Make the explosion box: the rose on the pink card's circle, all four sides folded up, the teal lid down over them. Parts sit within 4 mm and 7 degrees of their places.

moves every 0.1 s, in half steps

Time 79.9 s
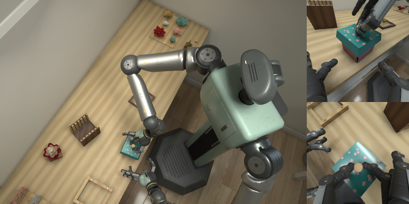C565 R515846340455586478456500590016t500483644i523582644m500517646r477583644e507754413 L525854316465550579592500540095t500557645i523397629m500445647r477401633e616787237

Rt500499500r500502499 L508474488
Rt500498500m500501499 L506472488
R503502503t500495501i500503499m500503500r500503498 L505472487
R503498503t500490501i500508495m500507500r500507495 L508472488
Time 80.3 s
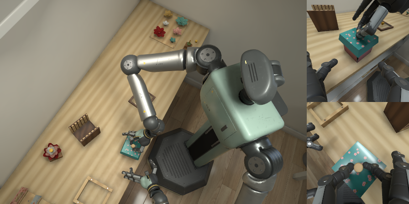C565 R515846340455586478456500590019t500482644i523583643m500519646r477585642e507754413 L526849313465550579592500540095t500557645i523397629m500445647r477401633e618784234

R502488502t500484501i500513491m500511500r500510493 L508472488
R502474502t500479501i500511492m500512501r500508494 L508472488
R505454503t500487501i500510492r500513490e490470484 L508474488
R511438504t500494500i500508494r500510492e480440466 L508474490
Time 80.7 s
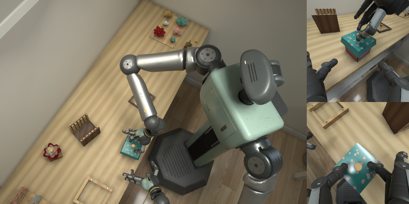C565 R515841340455586478456500590048t500465645i523592638m500531647r477591638e506751411 L527843310465550579592500540095t500557645i523397629m500445647r477401633e621781231

R518422506t500499500r500508493e477410446 L506478490
R523414509500500500500t500501500i500505496r500504496e482384438 L506482490
R525418513r500504497e493380440 L505488497
R526426515i500504497e502386444
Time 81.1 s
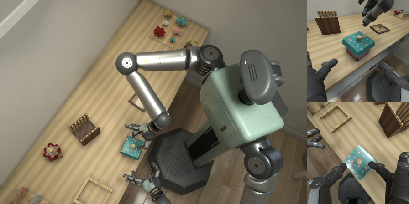C565 R519824341455586477456501590050t500465645i523596635m500532647r477596635e502729399 L528839308465550579592500540095t500557645i523397629m500445647r477401633e622779229

R523444513r500504497e509406457
R517460511i500504497r500504497e511428469 L500500502
R510480508i500505496r500504496e508460482
hold
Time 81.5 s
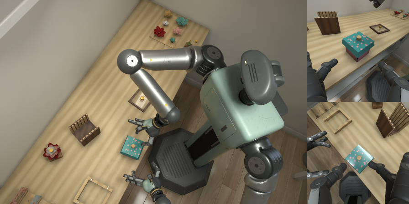C565 R523815343455586478456500590050t500465645i523600632m500532647r477599632e504713392 L528839308465550579592500540095t500557645i523397629m500445647r477401633e622779229

Rr500504496
Rr500503498
R502498502
Rr500504496
